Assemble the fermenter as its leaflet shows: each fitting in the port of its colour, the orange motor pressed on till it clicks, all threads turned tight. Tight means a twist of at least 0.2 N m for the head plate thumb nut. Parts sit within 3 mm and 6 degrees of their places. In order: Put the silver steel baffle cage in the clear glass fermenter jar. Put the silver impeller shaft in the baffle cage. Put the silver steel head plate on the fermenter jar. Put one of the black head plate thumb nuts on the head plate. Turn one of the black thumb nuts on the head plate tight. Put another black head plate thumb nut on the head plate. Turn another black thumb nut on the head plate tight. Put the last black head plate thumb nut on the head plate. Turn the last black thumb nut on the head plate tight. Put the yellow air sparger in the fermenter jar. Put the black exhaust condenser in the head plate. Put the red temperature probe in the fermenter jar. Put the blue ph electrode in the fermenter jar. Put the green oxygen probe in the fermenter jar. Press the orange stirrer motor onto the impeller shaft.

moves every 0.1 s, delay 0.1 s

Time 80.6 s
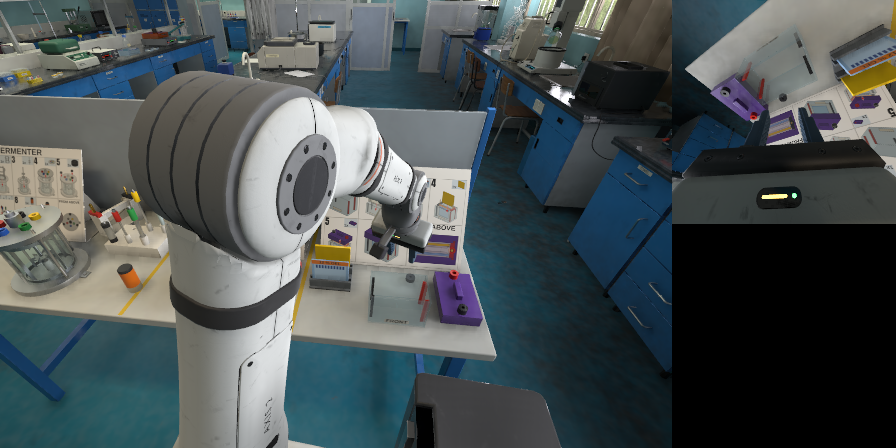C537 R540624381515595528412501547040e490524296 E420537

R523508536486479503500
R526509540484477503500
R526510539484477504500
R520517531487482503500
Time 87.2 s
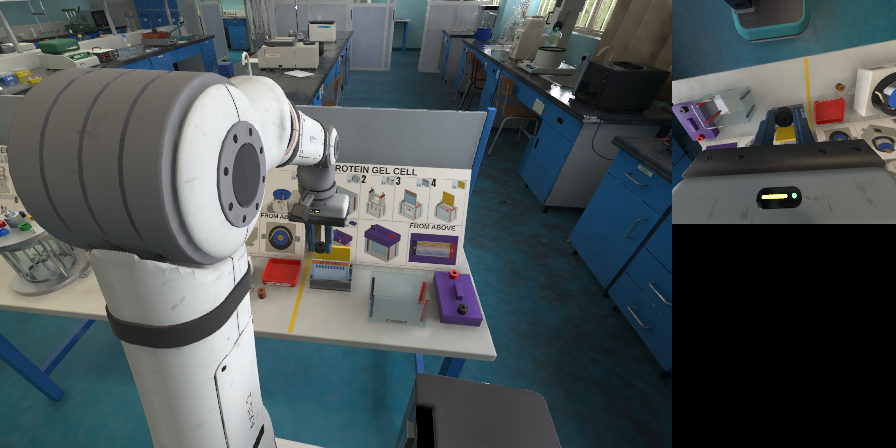C537 R493613373502600499402502518025e477521287 E420537

hold
R500500500
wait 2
B501500500
B504500500
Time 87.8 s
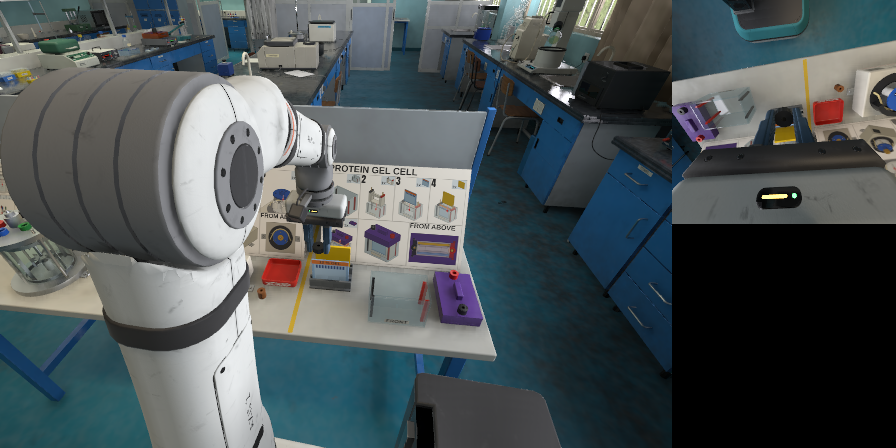C537 R492613373502600499402502518025e477521287 E420537

B508500501
B513500502
B518500503
B523500504
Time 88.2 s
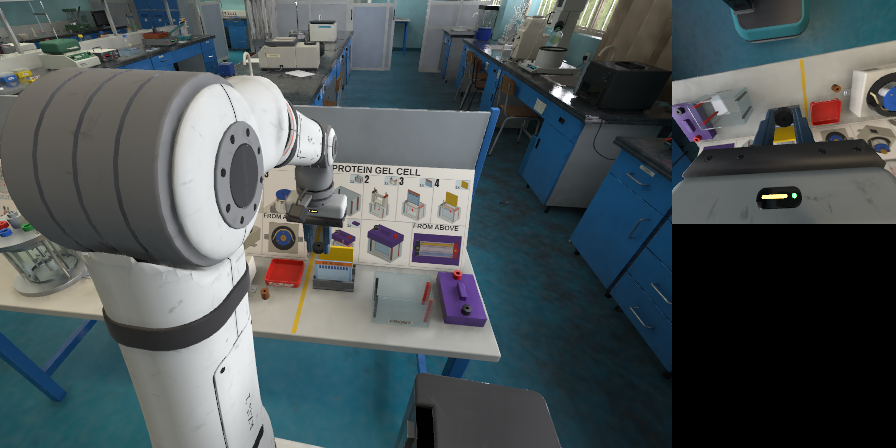C537 R492613373501600499402502518025e475521287 E420537

B527500506
B531500508
B535500509
B540500509
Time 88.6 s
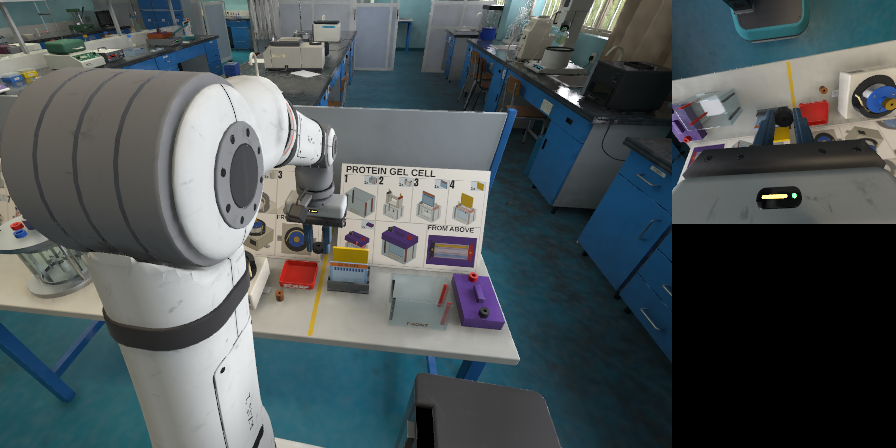C537 R492613373501600499402502518025e474521287 E420537

B543500510
B547500510
B550500511
B553500512
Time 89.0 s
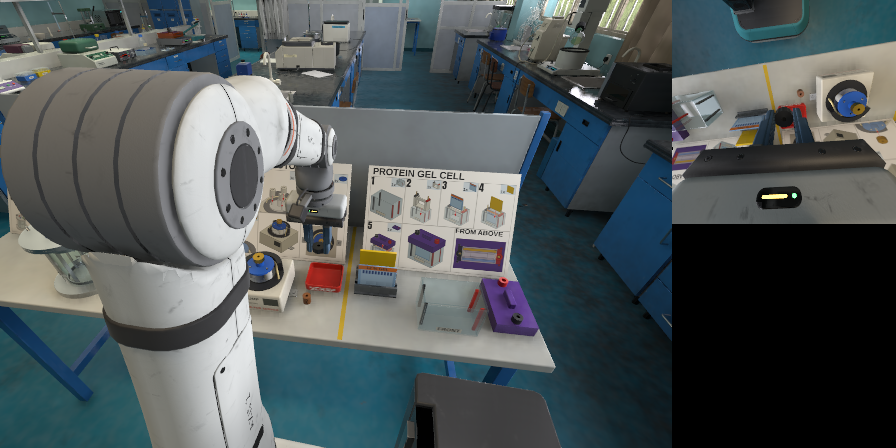C537 R492613373501600499402502518025e474521288 E420537

B555500513
R499500500 B558500514
B560500515
B561501516
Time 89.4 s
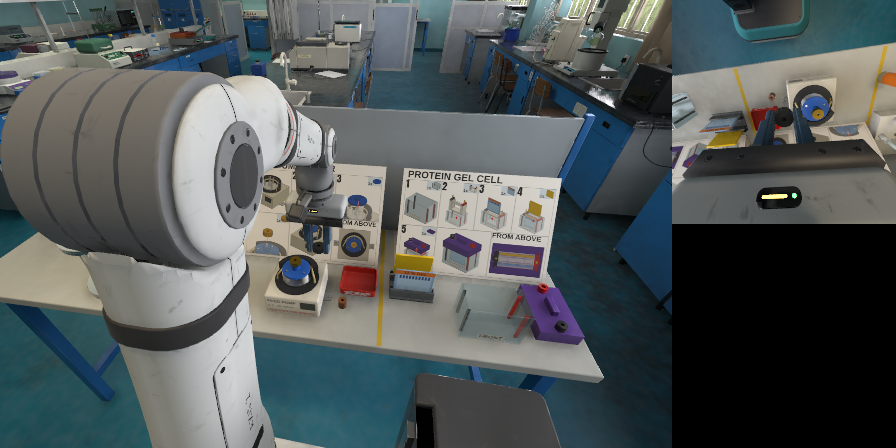C537 R492613373501600499402502518025e473521288 E420537

B563501517
B564501516
B564501516
B564502516
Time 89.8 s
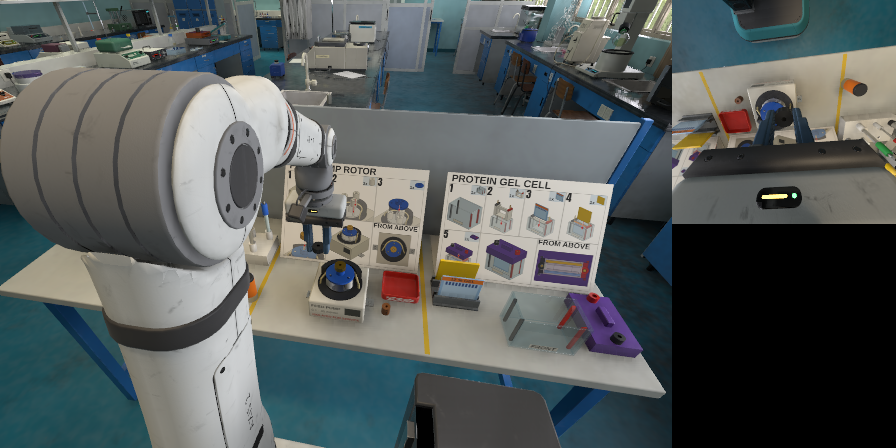C537 R492613373502600499402502518025e474521288 E420537

B565502516
B565502515
B564502514
B562502514
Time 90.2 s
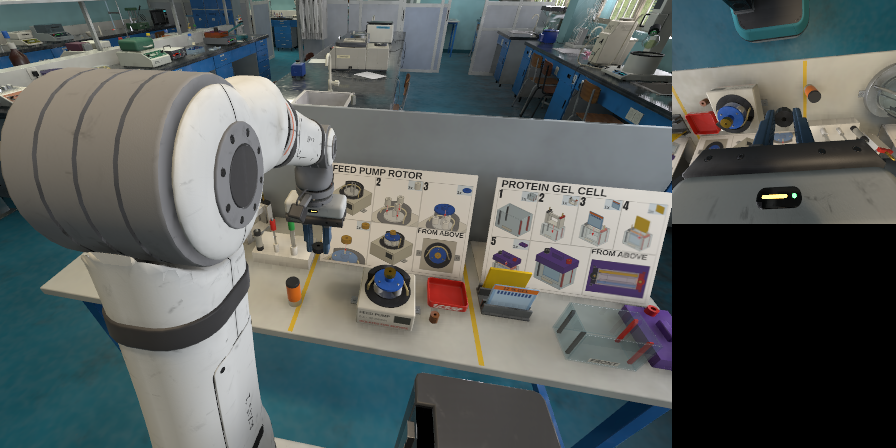C537 R492613372502600499402502518025e474521288 E420537

B560502513
B558502511
B557502510
B555502509
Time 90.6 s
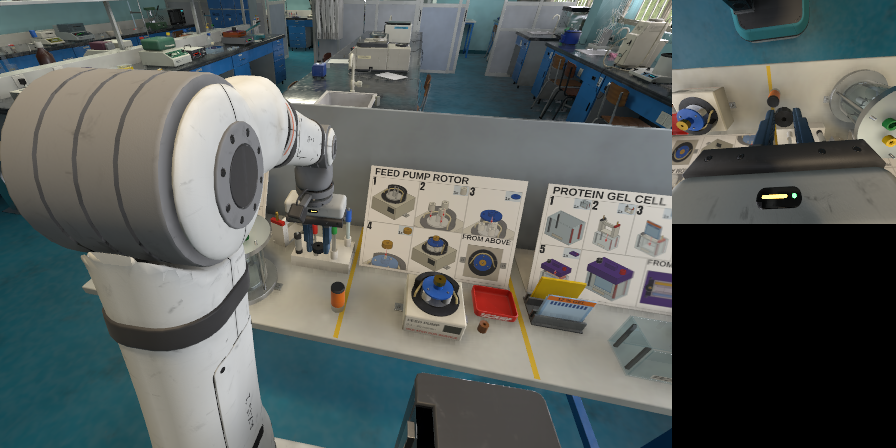C537 R492613372502600499402502518025e474521287 E420537

B552502508
B548502506
B545502504
B542502503
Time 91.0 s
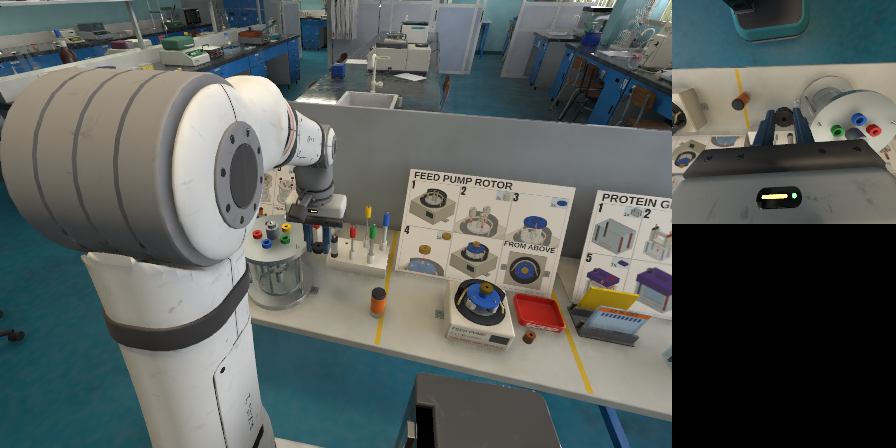C537 R492613373502600499402502518025e475521287 E420537

B538502501
B534501500
B529501499
B525501500
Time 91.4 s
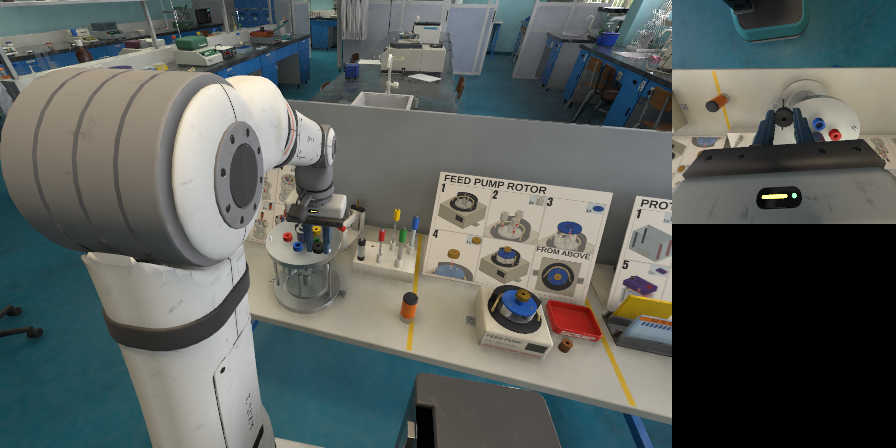C537 R492613372502600499402502518025e476521287 E420537

B521501501
B516501501
B511501501
B507501501
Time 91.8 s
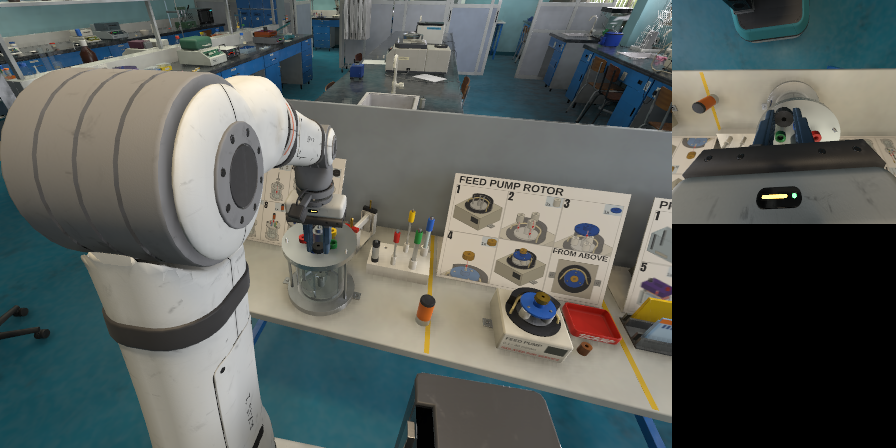C537 R492613372502600499402502518025e477521287 E420537

hold
hold
hold
R502500501500495500500 B500500500
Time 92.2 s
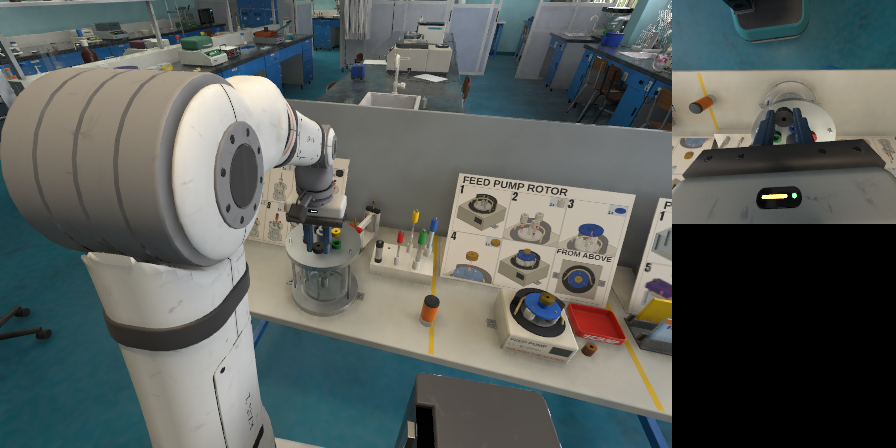C537 R492613373502600499402502518025e477521287 E420537

R504501503500489500500
R508502506500481500500
R511502508500475500500
R513502508500472500500
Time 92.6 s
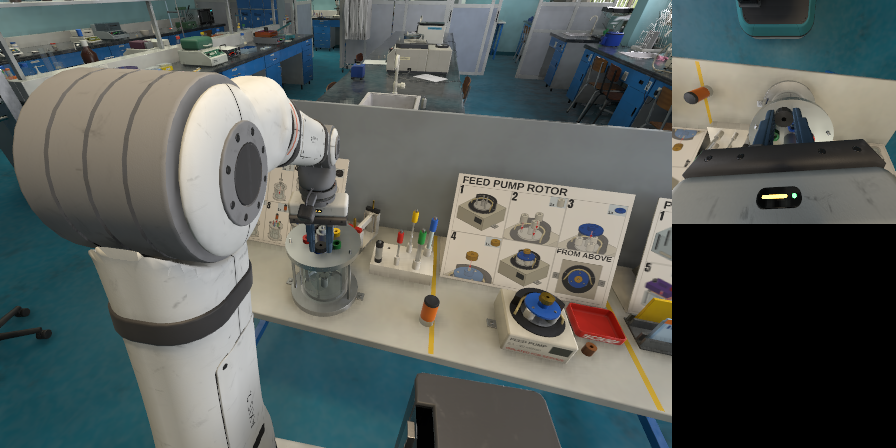C537 R495614374501600499400501498025e478521290 E420537

R513502508500471500500
R513502509500470500500
R513502509500469499500
R513503509500469499500
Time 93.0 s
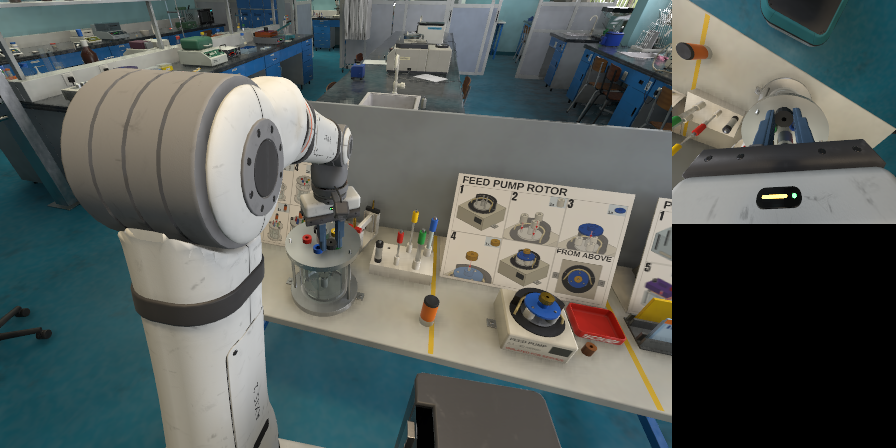C537 R500615378501600499410500457025e480522294 E420537

R513502509500470500500
R513503509500470500500
R513503508500471500500
R511502507501474500500
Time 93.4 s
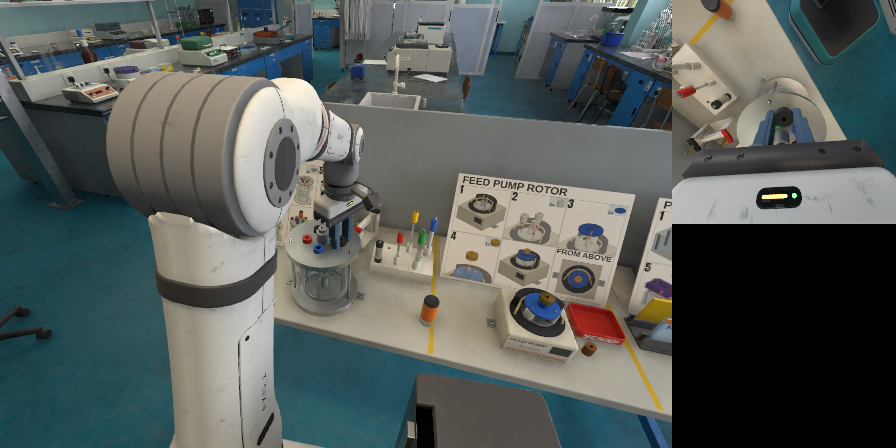C537 R506616381501600499437500422025e482524298 E420537

R509501506500478500500
R507501505500483500500
R505501503500488500500
R503501502500493500500
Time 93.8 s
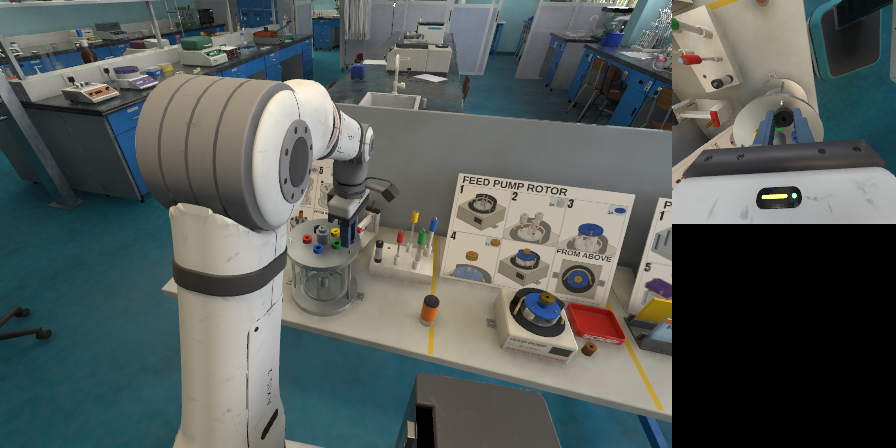C537 R509617384501600499462499407025e483525301 E420537

R501500501500496500500
hold
R500500500500499500500
hold
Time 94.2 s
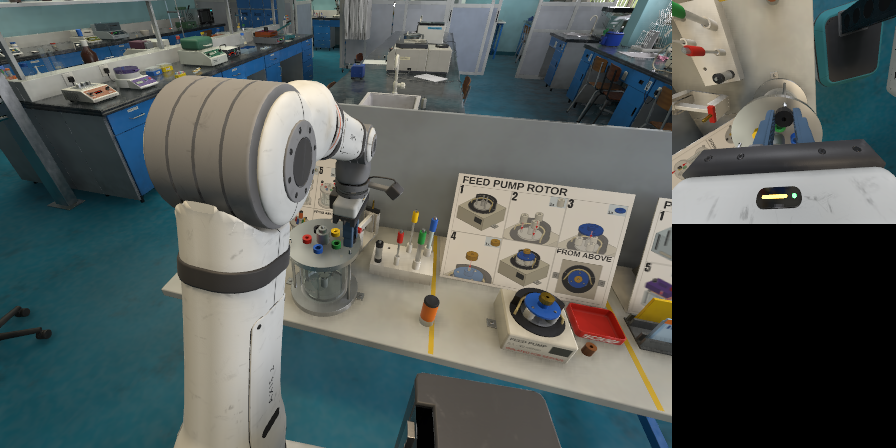C537 R510617384500600499468499405025e484525301 E420537

hold
hold
R500505500
R500510499
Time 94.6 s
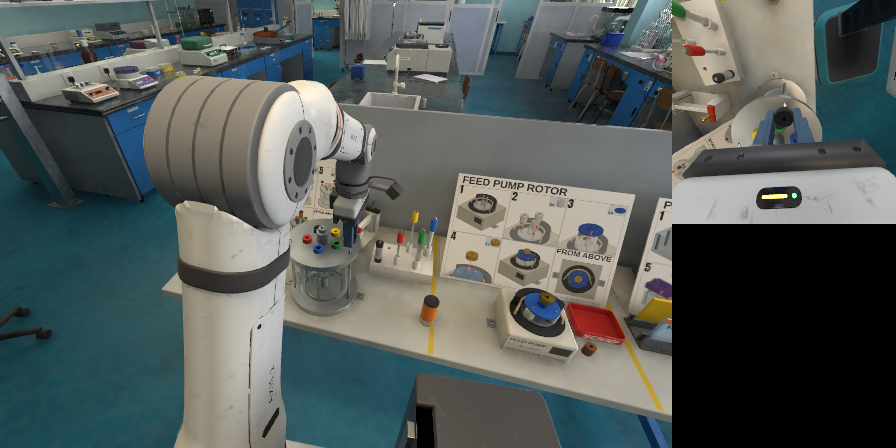C537 R510617384501600499468499405025e484525301 E420537

R500513499
R500511499
R500509500
R500508500
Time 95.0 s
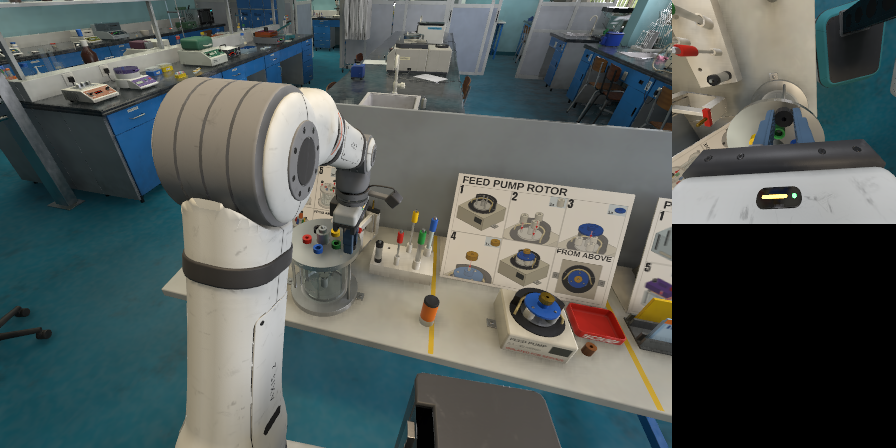C537 R510622384500600499468499405025e484525303 E420537

R500507500
R500507500500504500500
R500504500500522500500
R500501500500542500500
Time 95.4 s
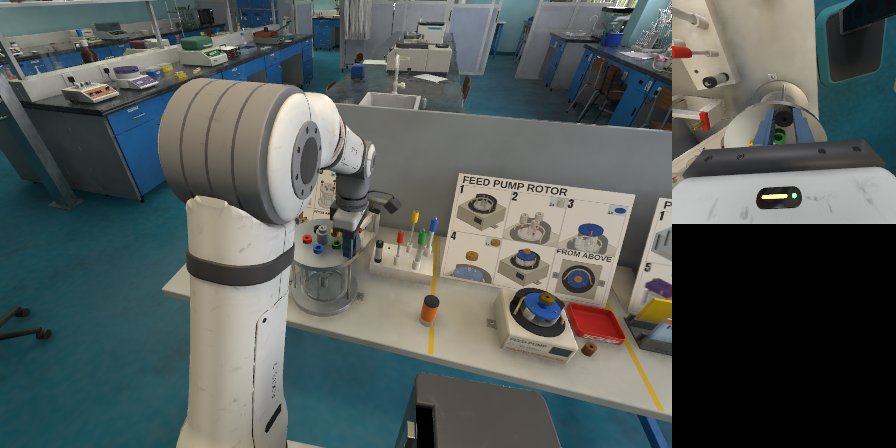C537 R510624384500600499457499410025e485526304 E420537

R500501500500553500500
R500501500499556500500
R500501500499556500500
R500501500499556500500
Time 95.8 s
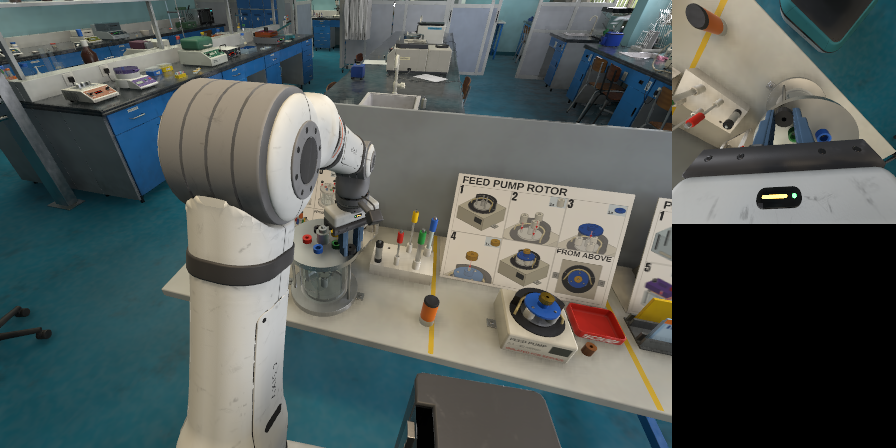C537 R510624384501600499406500466025e484526304 E420537

R500501500500557500500
R500501500500557500500
R501501500499556500500
R501501500499556500500
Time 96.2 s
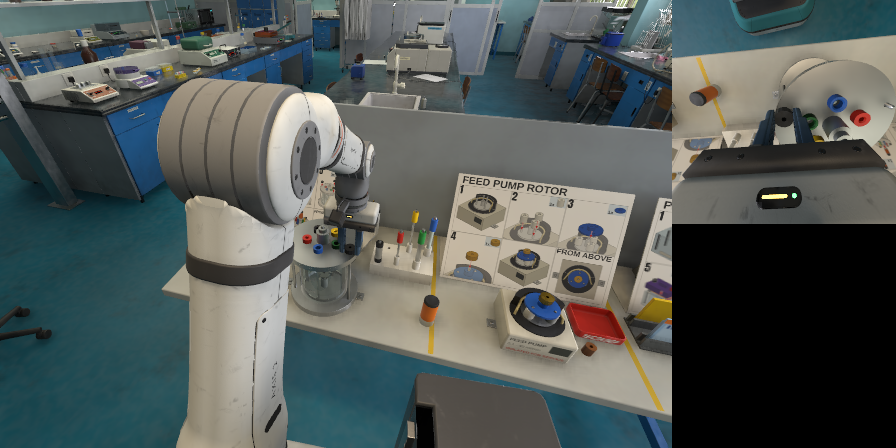C537 R510624384501600499410501545025e484526304 E420537

R501501500500556500500
R501501500500556500500
R501501500500556500500
R501501500500557500500
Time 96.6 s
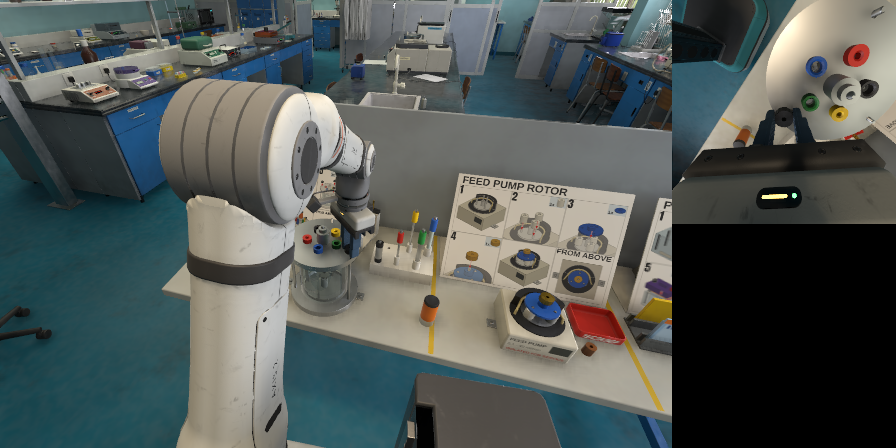C537 R510624384500600499470501595025e485526304 E420537

R501501500500557500500
R501501500500556500500
R500501500500556500500
R500501500500556500500
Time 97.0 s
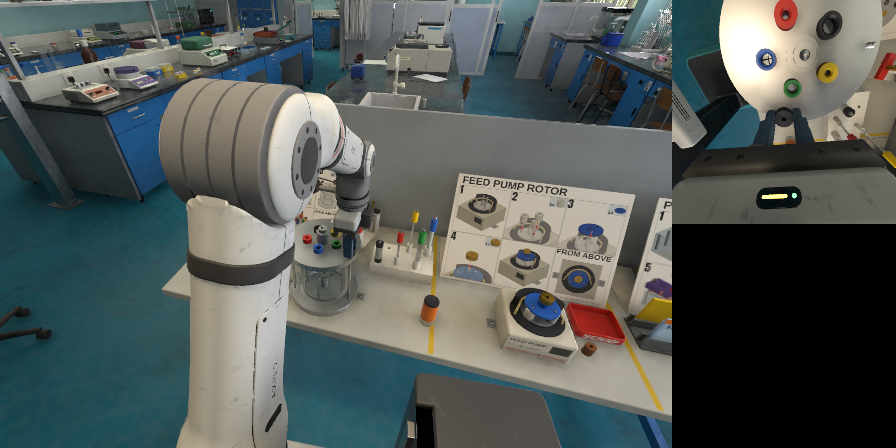C537 R510625384500600499548501588025e485526304 E420537

R500501500500556500500
R500501500500556500500
R500501500500556500500
R500501500500553500500
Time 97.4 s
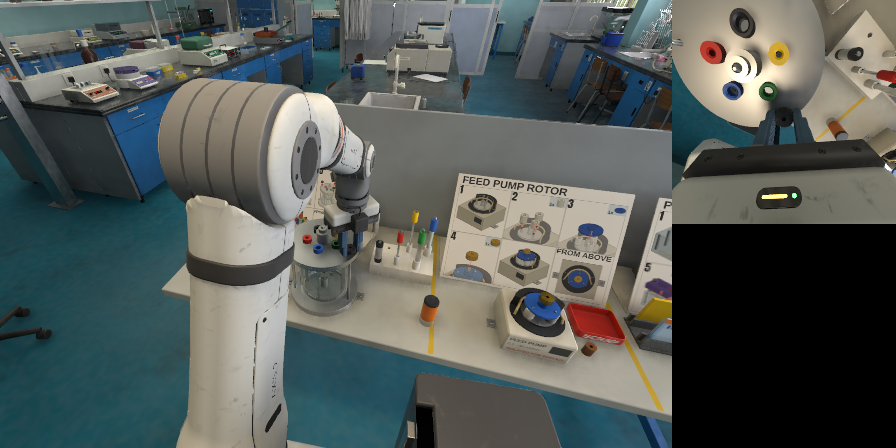C537 R510625384500600499596500527025e484526304 E420537

R500501500500534500500
R500501500500514500500
hold
hold
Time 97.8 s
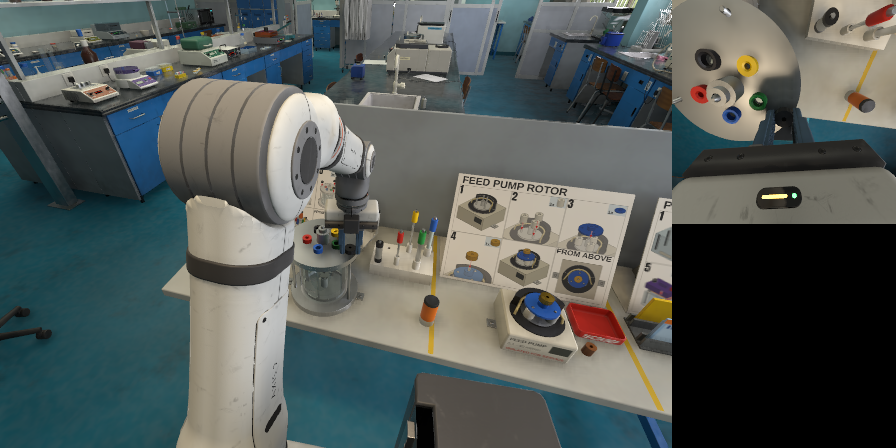C537 R510625384501600499600499497025e484526304 E420537

R500501500500500500510
R500501500500500500506
hold
hold
R500499500500496500500
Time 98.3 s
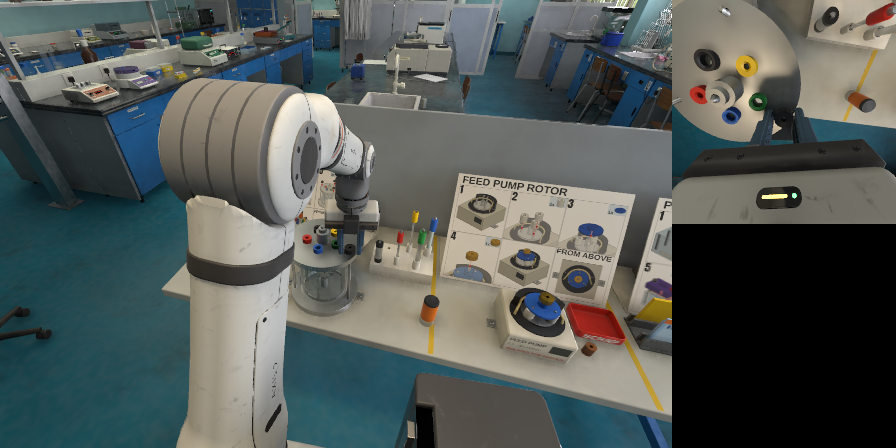C537 R510625384500600499600499497031e484526304 E420537

R500499500500477500500
R500500500500457500500
R500500500500446500500
R500500500500443500500
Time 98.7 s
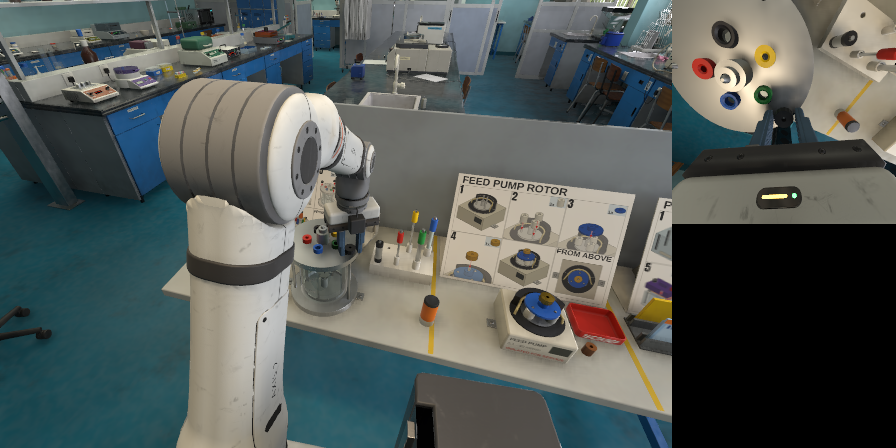C537 R510625384500600499589500546031e484526304 E420537

R500500500500443500500
R500500500500443500500
R500500500500443500500
R500499500500443500500
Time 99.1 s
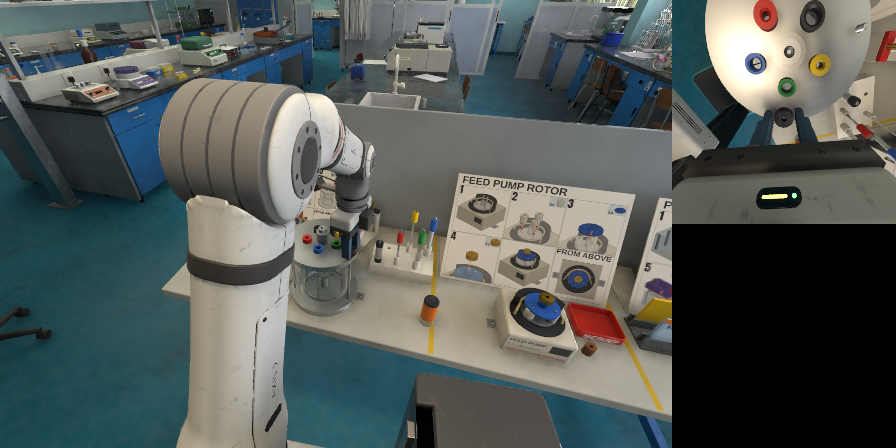C537 R510625384501600499526501597031e484526304 E420537

R500499500500443500500
R500500500500443499500
R500500500500443499500
R500500500500443500500
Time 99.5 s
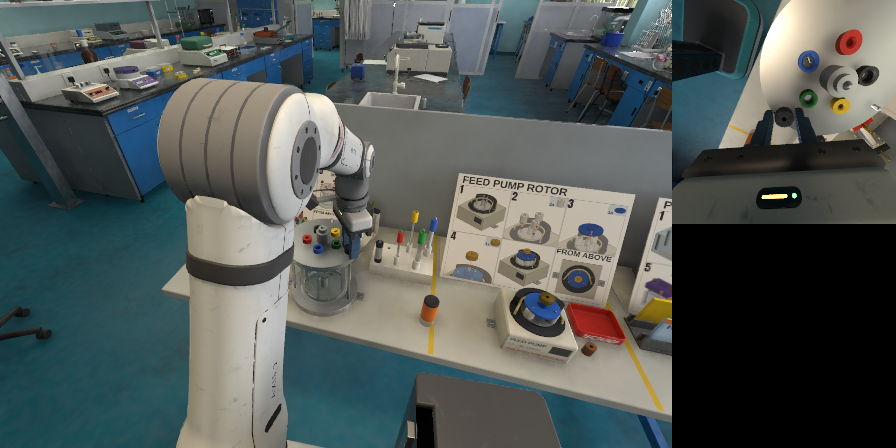C537 R510625384501600499447501585031e484526304 E420537

R500500500499443500500
R500500500500444500500
R500500500500444500500
R500500500500443500500
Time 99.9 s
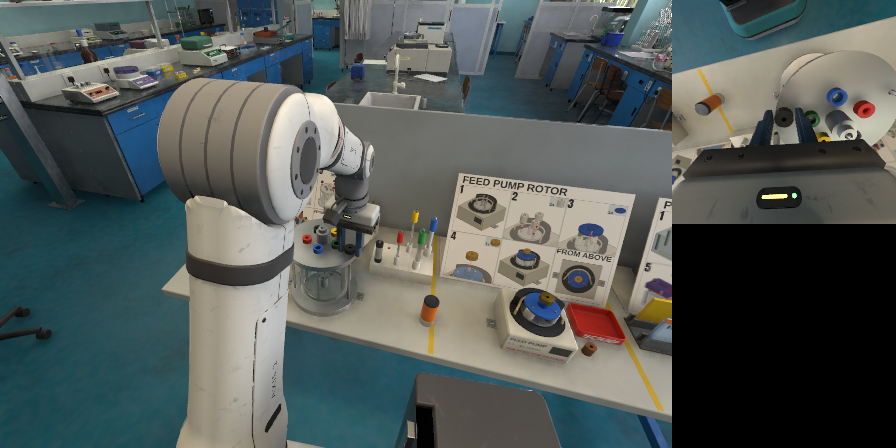C537 R510625384501600499402501519031e484526304 E420537

R500500500500443499500
R500500500500443500500
R500499500500443500500
R500500500500443500500
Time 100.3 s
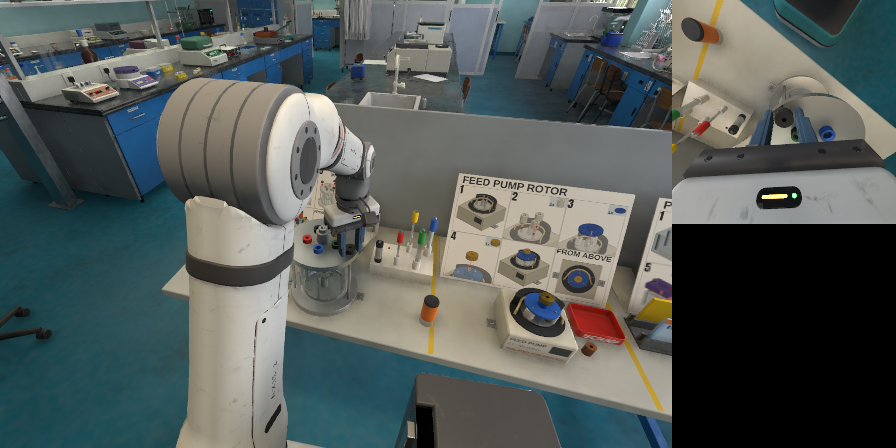C537 R510625384500600499419500441031e484526304 E420537

R500500500500443499500
R500500500500443500500
R500500500500443500500
R500500500500443500500
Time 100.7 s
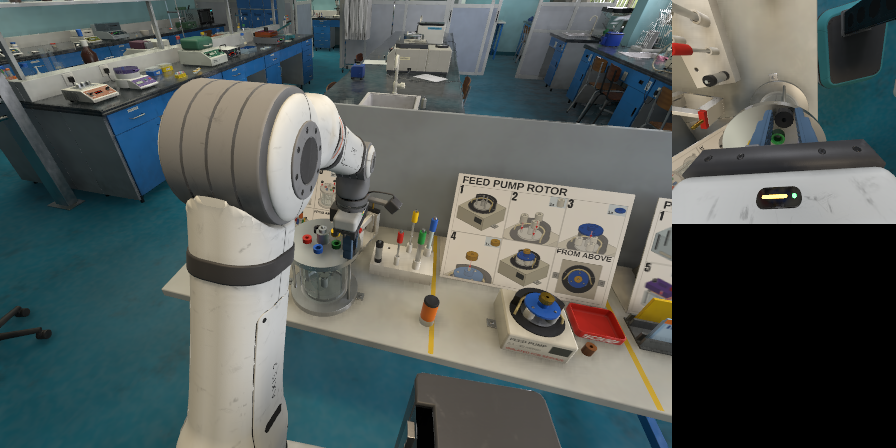C537 R510625384500600499489499401031e484526304 E420537

R499500500500443500500
R500500500500443500500
R500500500500443500500
R500499500500447500500
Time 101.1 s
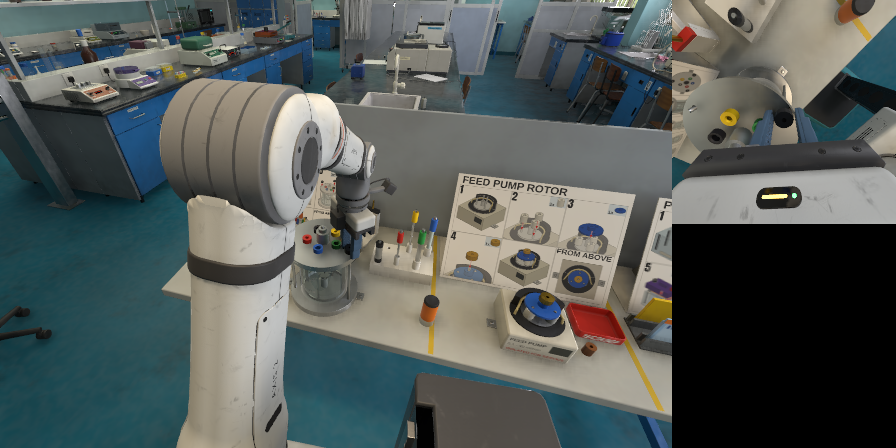C537 R510625384500600499566499424031e485526304 E420537

R500499500500466500500
R500500500
hold
R500500500500500500483
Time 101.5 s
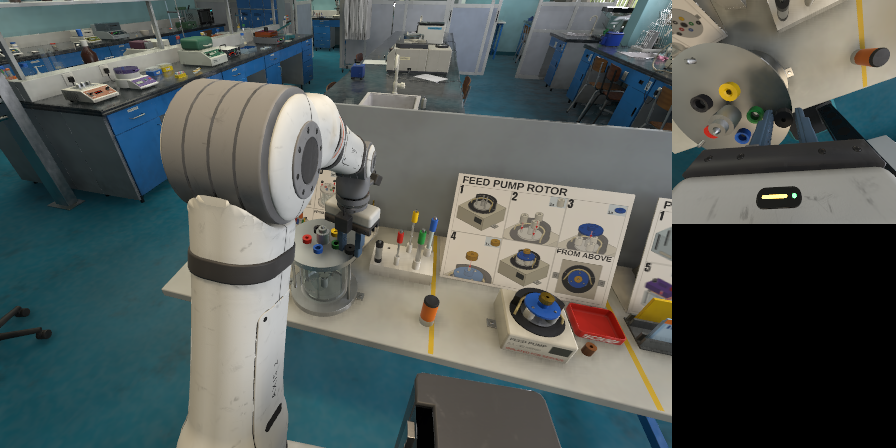C537 R510625384500600499585499447031e485526304 E420537

hold
hold
hold
R500500499500504500500
R500500499500523500500
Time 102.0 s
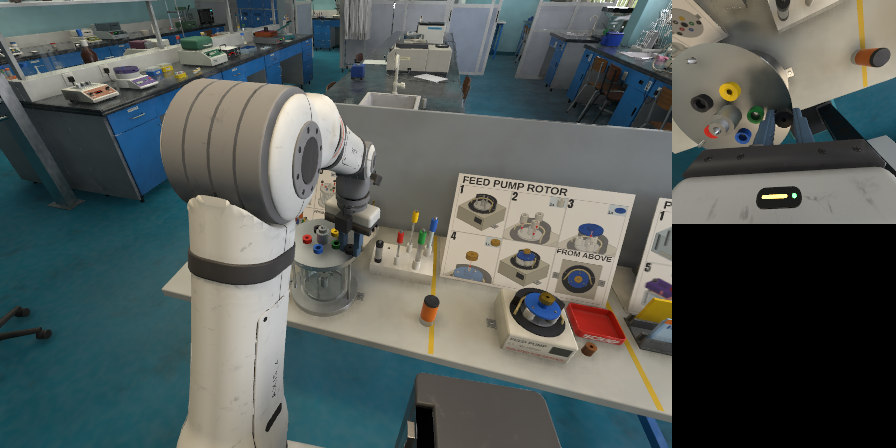C537 R510625384500600499585499447024e485526304 E420537

R500500499500543500500
R500500499500554500500
R500500500500556500500
R500500500500556500500
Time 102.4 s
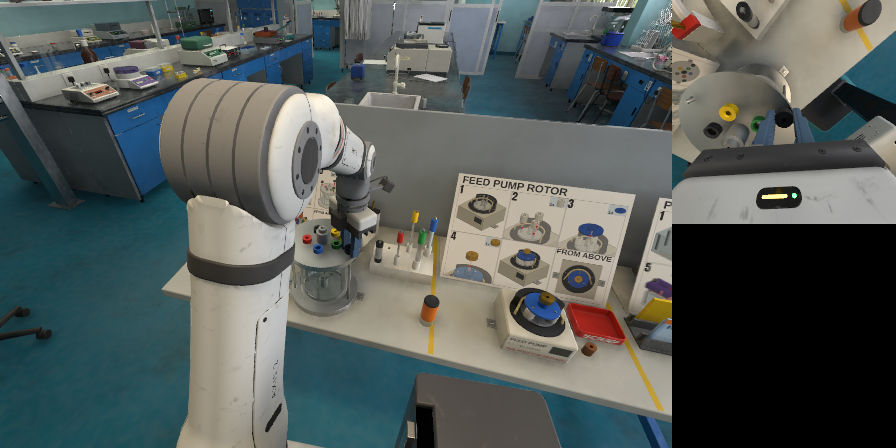C537 R510625384500600499540499408024e485526304 E420537

R500500500500556500500
R500500500500555500500
R500500500500555500500
R500500500500556500500
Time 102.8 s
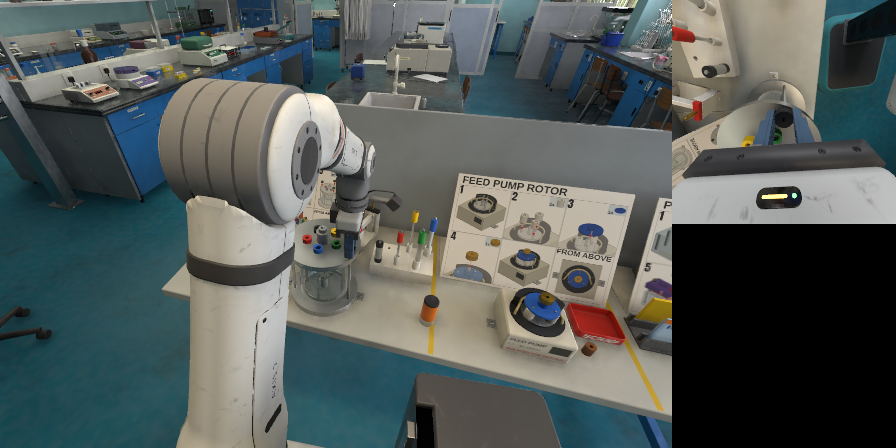C537 R510625384500600499462499408024e484526304 E420537

R500500500500556500500
R500500500500556500500
R500500500500556500500
R500500500500556500500
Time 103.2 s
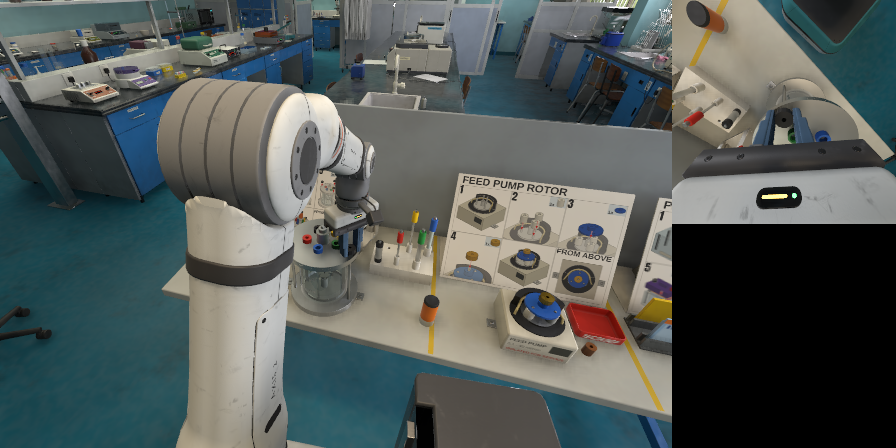C537 R510625384501600499407500464024e484526304 E420537

R501500500500555500500
R501500500500555500500
R501499500500556500500
R501499500500556500500
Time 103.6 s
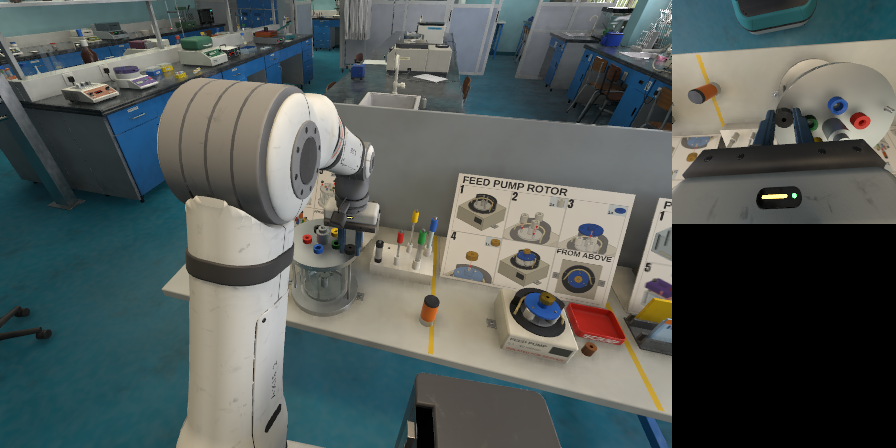C537 R510625384501600499409501542024e484526304 E420537

R501499500500556500500
R501499500500556500500
R501499500500556500500
R501499500500556500500
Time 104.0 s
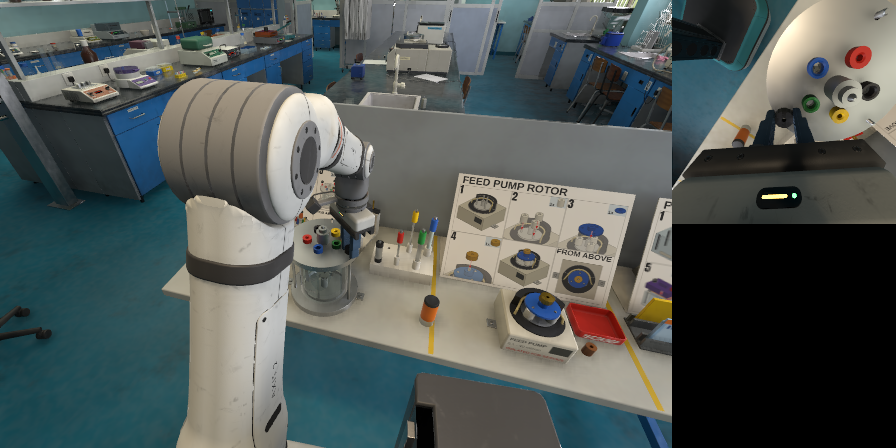C537 R510625384501600499468502595024e484526304 E420537

R501499500500556500500
R501499500500555500500
R501499500500555500500
R501499499500556500500
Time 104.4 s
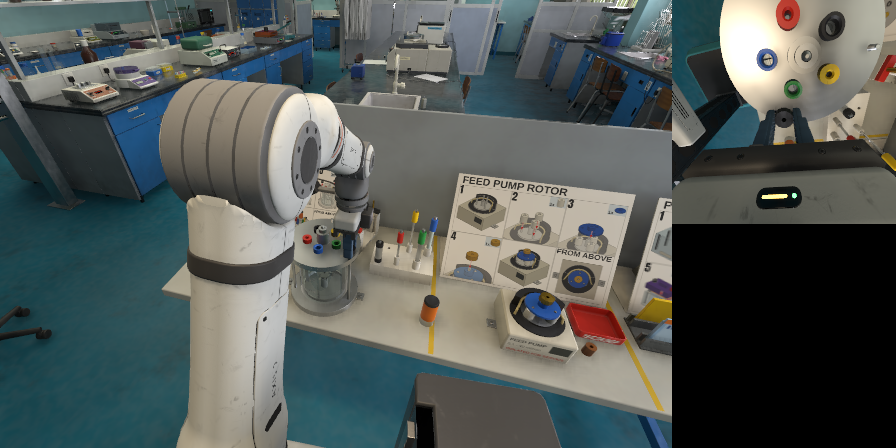C537 R510625384501600498546501589024e484526304 E420537

R501499499500553500500
R501499499500534500500
hold
hold
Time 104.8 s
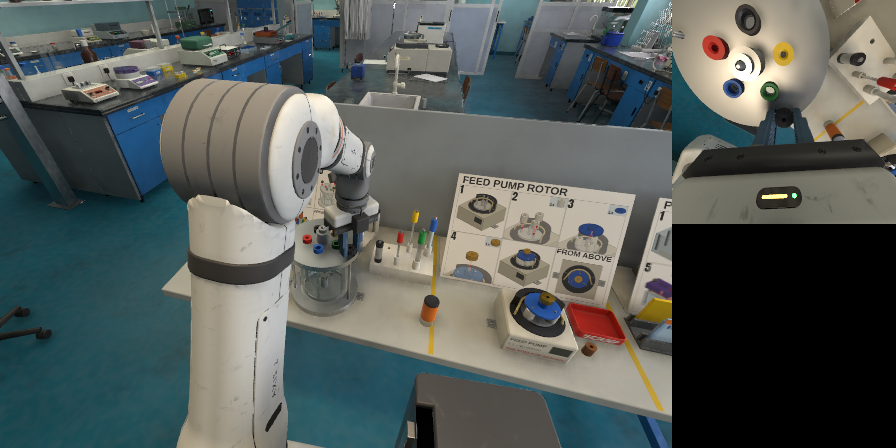C537 R510625384500600498588500547024e485526304 E420537

hold
R501499499500500500510
R501499499500500500507
hold
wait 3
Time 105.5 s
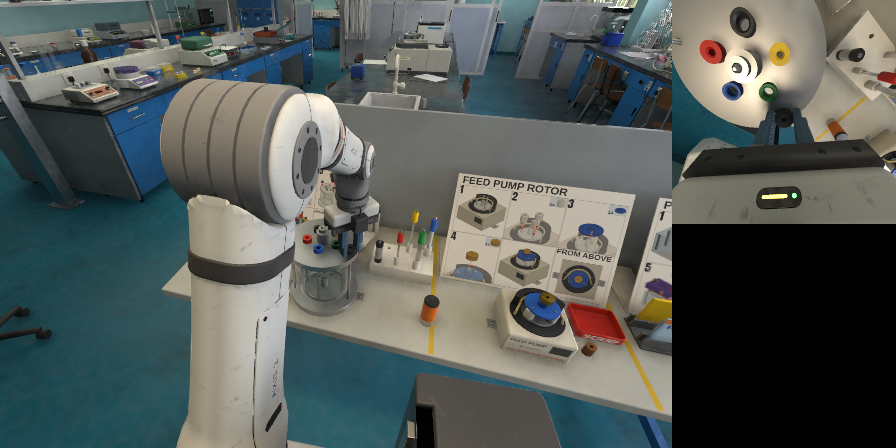C537 R510625384500600498589500547028e485526304 E420537

hold
hold
R499500500500487500500
R500500500500466500500
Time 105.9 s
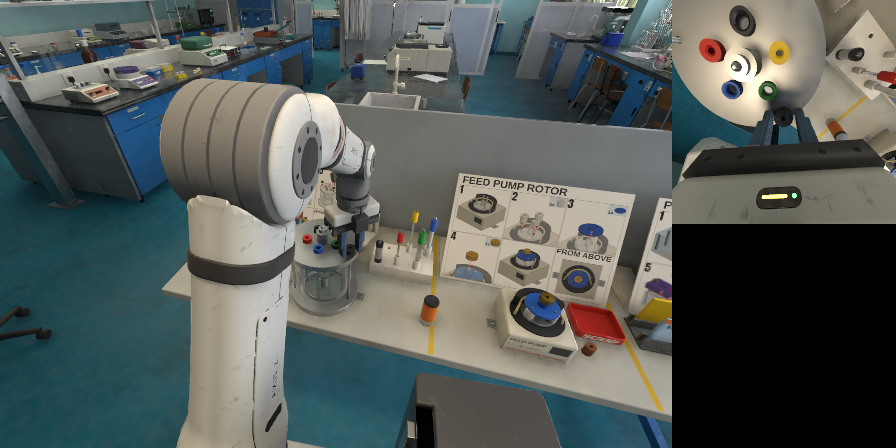C537 R510625384500600498585500552031e484526304 E420537

R500500500500451500500
R500500500500445501500
R500500500500444501500
R500500500500444500500
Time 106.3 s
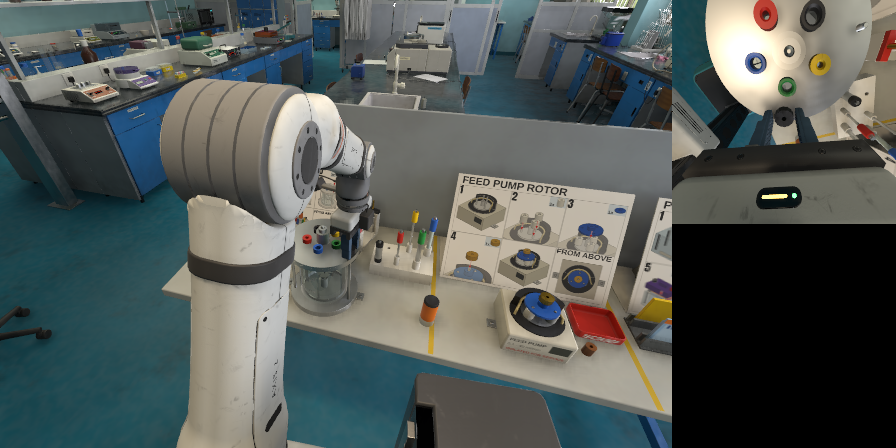C537 R510625384500600498526502596031e485526304 E420537

R500500500500445500500
R499499500500445500500
R500499500500444500500
R500500500500444500500
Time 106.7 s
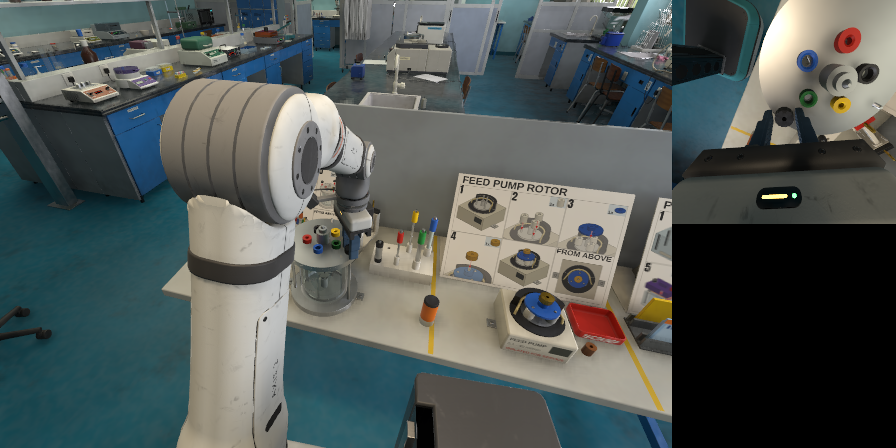C537 R510625384501600498449502586031e484526304 E420537

R500500500500444501500
R500500500500444501500
R500500500500444500500
R500500500500445500500
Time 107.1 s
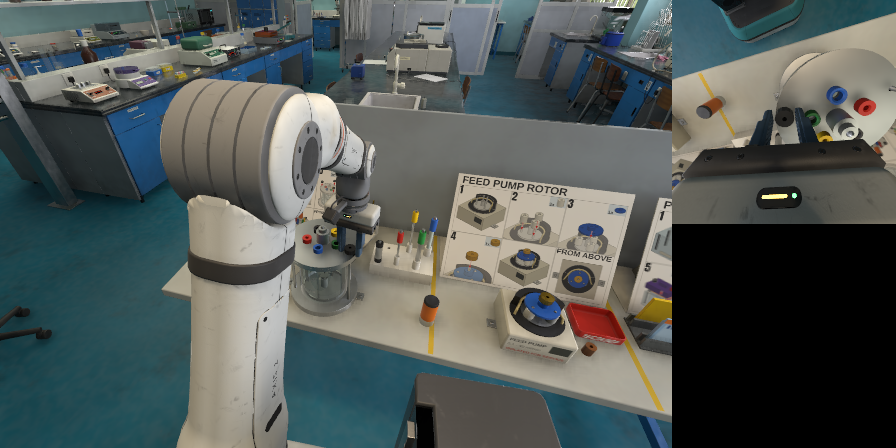C537 R510625384500600498403501522031e484526304 E420537

R500500500500445500500
R500500500500444500500
R500500500500444500500
R500499500500444500500
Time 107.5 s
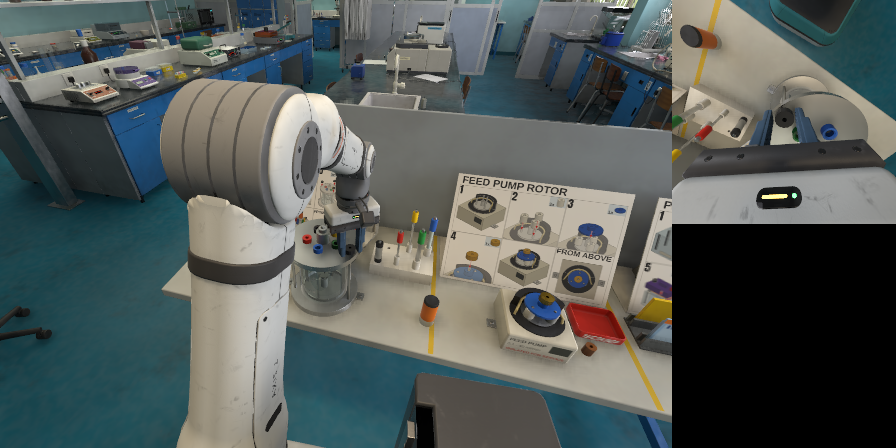C537 R510625384501600498416499445031e485526304 E420537

R500500500500445500500
R500500500500445500500
R500500500500444500500
R500499500500444500500
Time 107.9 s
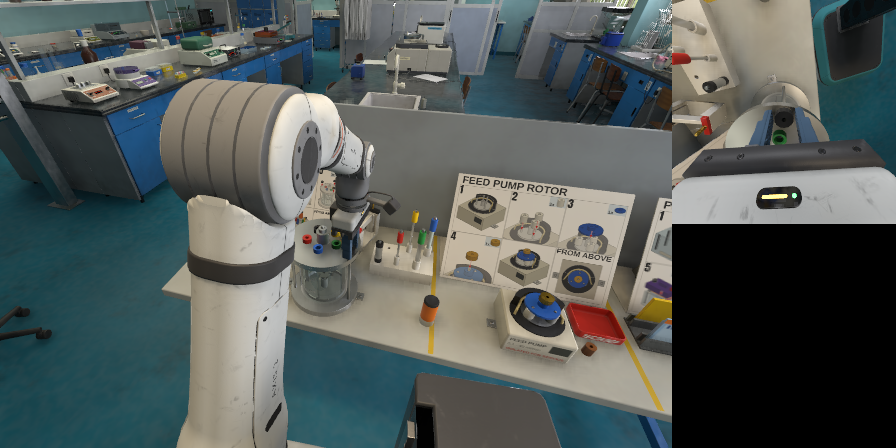C537 R510625384501600498481498402031e484526304 E420537

R500500500500444500500
R500500500500444501500
R500500500500445501500
R500499500500445500500
